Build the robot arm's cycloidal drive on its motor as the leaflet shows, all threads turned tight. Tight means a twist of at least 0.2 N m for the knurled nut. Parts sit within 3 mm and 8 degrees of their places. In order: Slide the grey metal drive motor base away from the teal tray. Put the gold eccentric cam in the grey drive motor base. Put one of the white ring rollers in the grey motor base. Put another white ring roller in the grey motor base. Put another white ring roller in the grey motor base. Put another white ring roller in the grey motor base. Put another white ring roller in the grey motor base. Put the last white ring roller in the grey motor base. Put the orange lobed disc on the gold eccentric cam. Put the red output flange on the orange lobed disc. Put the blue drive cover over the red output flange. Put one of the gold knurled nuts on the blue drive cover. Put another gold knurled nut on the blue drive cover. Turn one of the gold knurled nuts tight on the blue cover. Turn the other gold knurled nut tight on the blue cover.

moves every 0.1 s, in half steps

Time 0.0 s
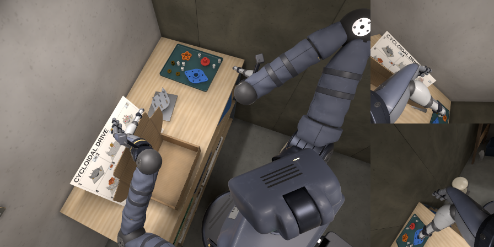C565 R538702389472552581590543504096t515488623i521606624m504606625r487607622l472604602e592629364 L428691343499523597592462510096t515512623i521394624m504394625r487393622l472396602e428726247

hold
L503496499
L513482499505502504500e488484498
L529462496512508509500e472462489
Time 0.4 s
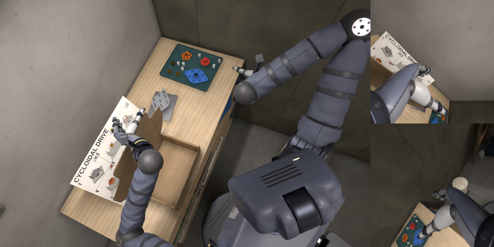C565 R538702389472552581590543504096t515488623i521606624m504606625r487607622l472604602e592629364 L430688343500521598593463508096t515512623i521394624m504394625r487393622l472396602e427725247

L547448490515512512500e458442482
L560444482517514513500e451424477
L565450475517516511500e450412468
L563464470514518507500e455408462
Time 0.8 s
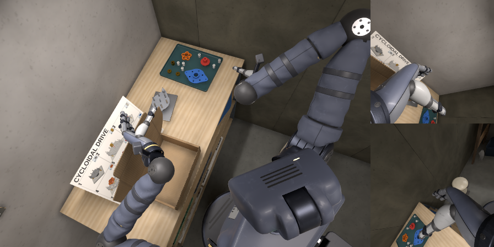C565 R538702389472552581590543504096t515488623i521606624m504606625r487607622l472604602e592629364 L443677339509509599596471494096t515512623i521394624m504394625r487393622l472396602e418709242

L553480467509516505500e462414458
L541490466506512502500e474428462
L525496473503508499500e483448470
L512502485500506500500e493472480
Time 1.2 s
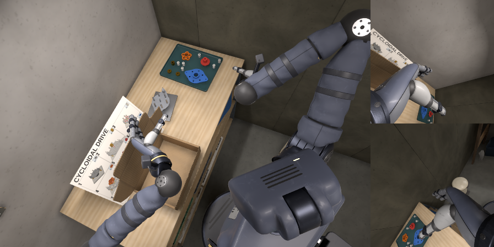C565 R538702389472552581590543504096t515488623i521606624m504606625r487607622l472604602e592629364 L451675332516505599595473486096t515512623i521394624m504394625r487393622l472396602e412694235

hold
hold
L500500500
Le506524507
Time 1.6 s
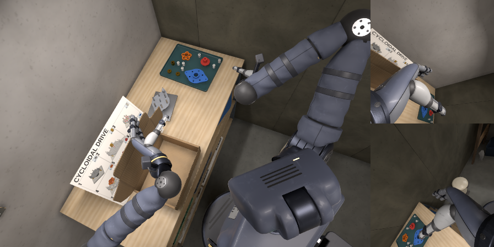C565 R538702389472552581590543504096t515488623i521606624m504606625r487607622l472604602e592629364 L451675332517505598595473485096t515512623i521394624m504394625r487393622l472396602e411693234

Le516558519
Le526580527
Le534584530
Le539582532
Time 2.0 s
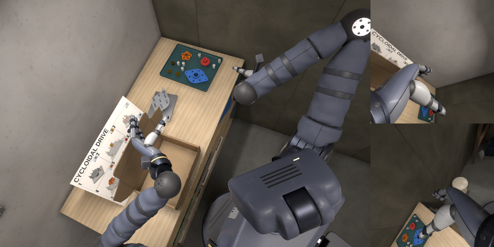C565 R538702389472552581590543504096t515488623i521606624m504606625r487607622l472604602e592629364 L451675332517506598595473485096t515512623i521394624m504394625r487393622l472396602e416708238

Le547584535
Le554580539
Le562576540
Le567570542
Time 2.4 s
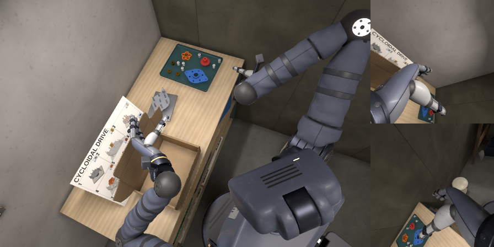C565 R538702389472552581590543504096t515488623i521606624m504606625r487607622l472604602e592629364 L451675332518506598595473485096t515512623i521394624m504394625r487393622l472396602e427725246

Le572564542
Le553542530
hold
hold
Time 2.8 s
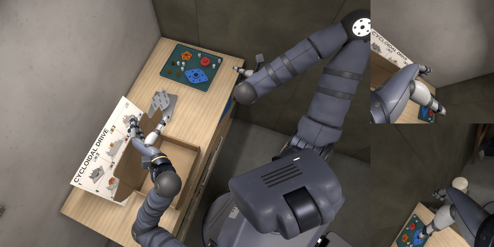C565 R538702389472552581590543504096t515488623i521606624m504606625r487607622l472604602e592630364 L451675332517506598595473485096t515512623i521394624m504394625r487393622l472396602e437734252

hold
B500500498
B500500493
B500500486
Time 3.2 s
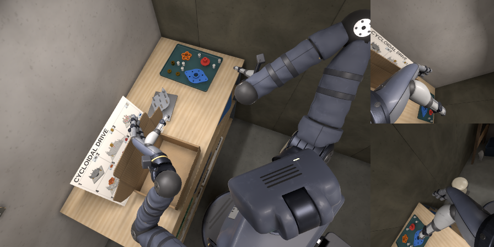C565 R540702389473552581590543503096t515488623i521606624m504606625r487607622l472604602e593630363 L452675333519505598595473484096t515512623i521394624m504394625r487393622l472396602e437734253

B500500478
B500500471
R503500499 L502498501 B500500463
B500500457
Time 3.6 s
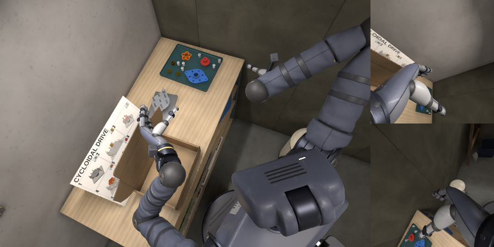C565 R553702388481552583590542494096t515488623i521606624m504606625r487607622l472604602e602630359 L460675341528505596593473475096t515512623i521394624m504394625r487393622l472396602e438734262

L502500501 B500500451
R502500500 B500500445
L502500500 B500500439
B500500434
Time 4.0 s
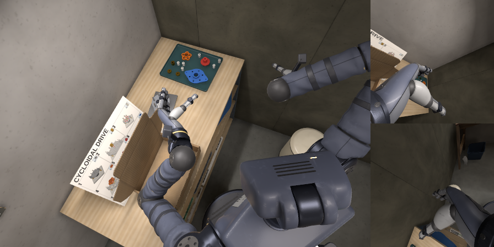C565 R577702385495552585588543479096t515488623i521606624m504606625r487607622l472604602e619630348 L477675354544505590587473459096t515512623i521394624m504394625r487393622l472396602e441734279

B500500430
R502498498 L502500500 B500500426
B500500422
R502500498 B500500420
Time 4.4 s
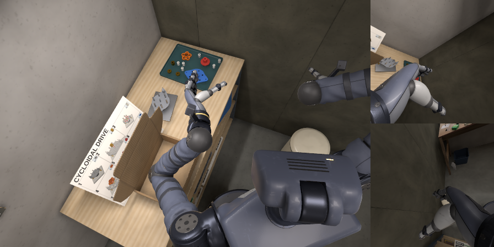C565 R606702373514552584581543460096t515488623i521606624m504606625r487607622l472604602e639630328 L503675366563505578576473441096t515512623i521394624m504394625r487393622l472396602e450734300

B500500418
B500500416
B500500415
B500500415
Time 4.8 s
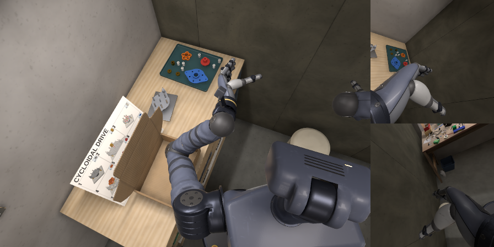C565 R635702354535552578568543441096t515488623i521606624m504606625r487607622l472604602e656630302 L533675373580505559559473424096t515512623i521394624m504394625r487393622l472396602e465734322

B500500416
B500500417
B500500419
B500500422
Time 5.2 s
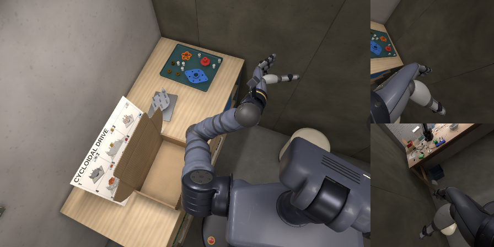C565 R658702328553552567552543426096t515488623i521606624m504606625r487607622l472604602e665630272 L564675371592505538538473412096t515512623i521394624m504394625r487393622l472396602e486734339

B500500426
B500500429
B500500433
B500500439
